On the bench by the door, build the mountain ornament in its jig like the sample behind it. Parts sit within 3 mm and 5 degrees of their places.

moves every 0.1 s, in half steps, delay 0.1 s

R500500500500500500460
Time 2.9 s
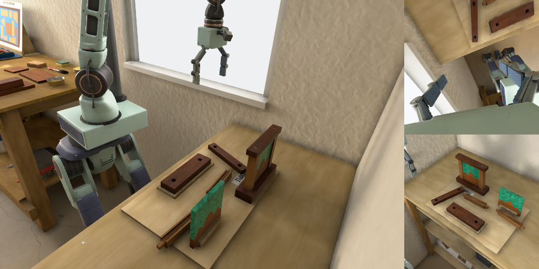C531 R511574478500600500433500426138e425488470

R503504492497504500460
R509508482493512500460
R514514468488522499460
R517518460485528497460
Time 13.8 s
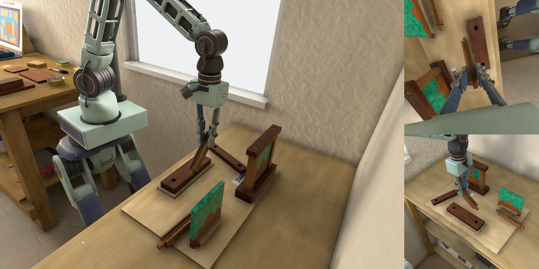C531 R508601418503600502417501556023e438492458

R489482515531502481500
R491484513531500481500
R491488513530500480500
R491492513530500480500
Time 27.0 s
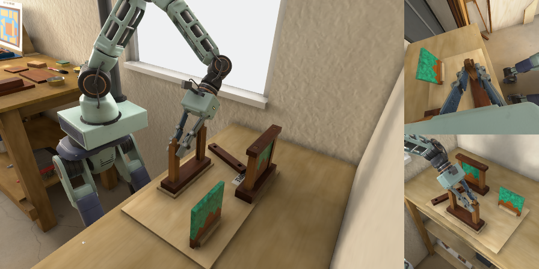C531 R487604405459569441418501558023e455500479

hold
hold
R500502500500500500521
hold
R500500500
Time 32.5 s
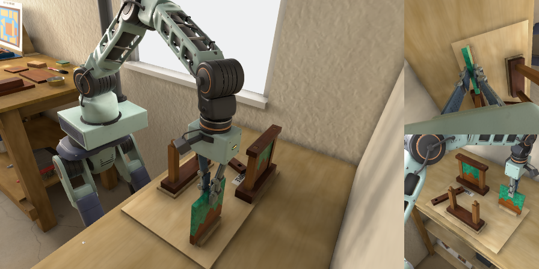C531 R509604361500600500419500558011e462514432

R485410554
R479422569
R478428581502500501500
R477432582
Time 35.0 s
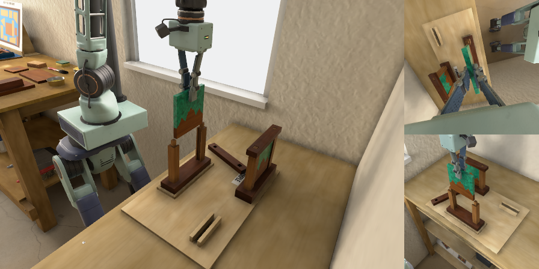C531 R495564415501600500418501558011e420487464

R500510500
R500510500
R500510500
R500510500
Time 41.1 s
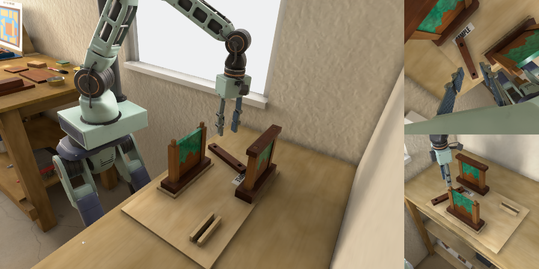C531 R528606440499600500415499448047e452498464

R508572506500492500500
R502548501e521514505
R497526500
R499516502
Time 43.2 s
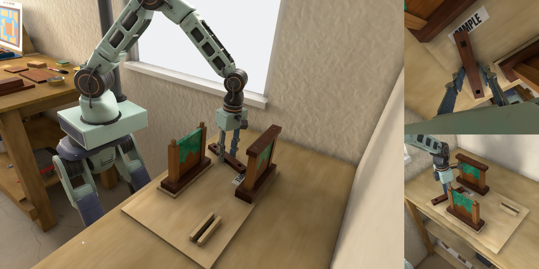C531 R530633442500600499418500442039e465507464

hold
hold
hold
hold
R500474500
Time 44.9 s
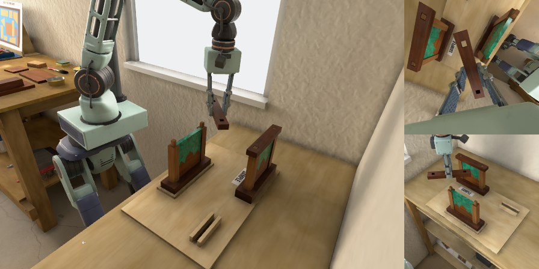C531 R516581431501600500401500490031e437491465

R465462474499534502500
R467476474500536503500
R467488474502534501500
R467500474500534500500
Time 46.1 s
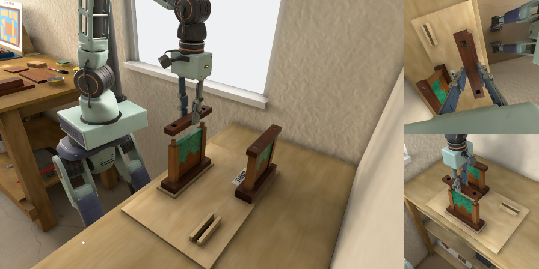C531 R495583416500600500418500558031e425488463

R500514500
hold
R500502500
hold
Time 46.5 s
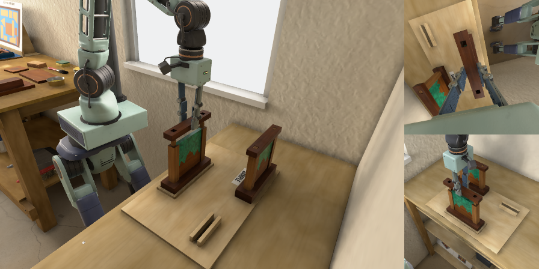C531 R495586416500600500418500558031e426488463

hold
hold
R500504500
R500508500
R500510497
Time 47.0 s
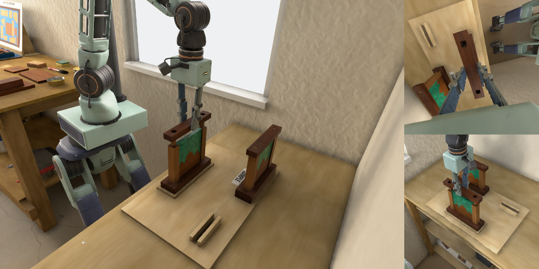C531 R495586416500600500418500558031e426488463

R500510497499500502500
R498512499
R500512500
R500510500
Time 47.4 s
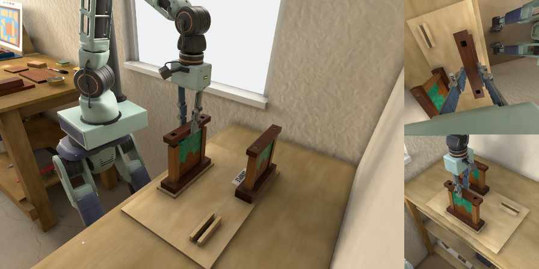C531 R495589415499600499418500558031e427489463

R500510500
R500510500
R500512500
R500512500
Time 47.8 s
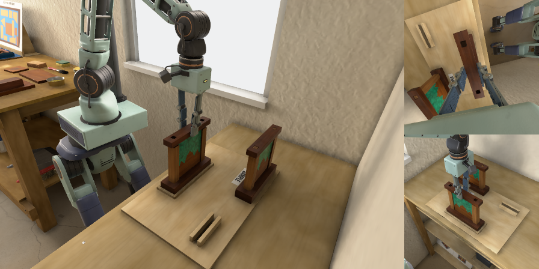C531 R495591415499600499418500558031e428489463

R500510500
R500506500
R500504500
hold
hold
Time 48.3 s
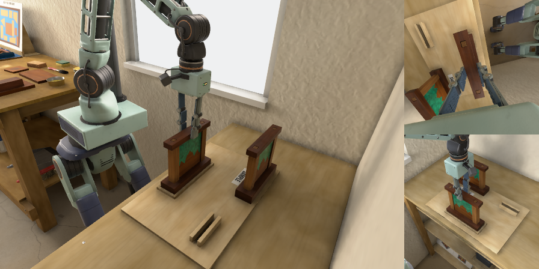C531 R495593415499600499418500558031e429489463

R500500500
hold
hold
hold
R500500500500500500521
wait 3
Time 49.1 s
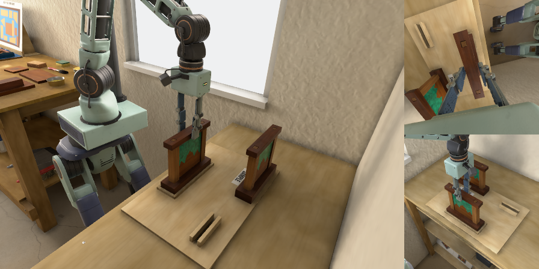C531 R495593415499600499418500558045e429489463

hold
hold
R500496500
R500476500
R499452502
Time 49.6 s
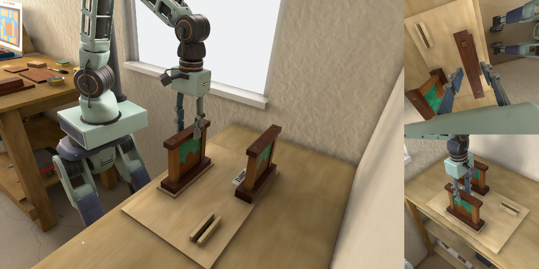C531 R495593415499600499418500558052e429489463

R492434507
R485424511
R473422517
R466430522
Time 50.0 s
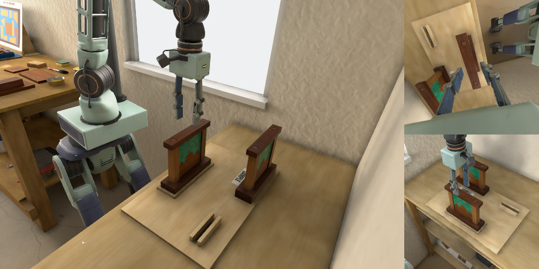C531 R493579417499600499418500558052e422488464

R473448520
R483466513
R491482506
R495490504
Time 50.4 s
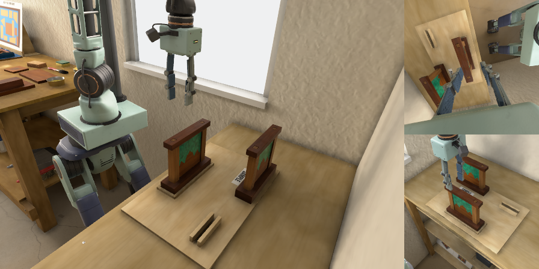C531 R487567421500600499418500558052e412487465

hold
hold
R500500500
hold
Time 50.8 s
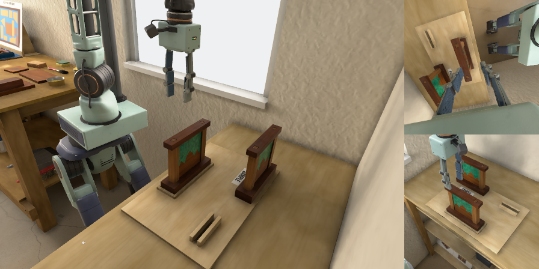C531 R487566421499600499418500558052e411486465

hold
hold
hold
hold
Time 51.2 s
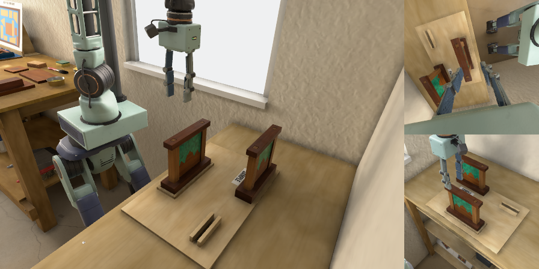C531 R487566421499600499418500558052e411486465

hold
hold
hold
hold
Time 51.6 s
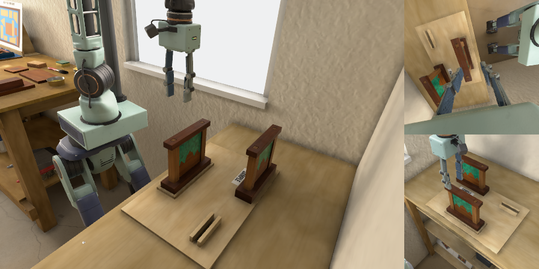C531 R487566421499600499418500558052e411486465

done
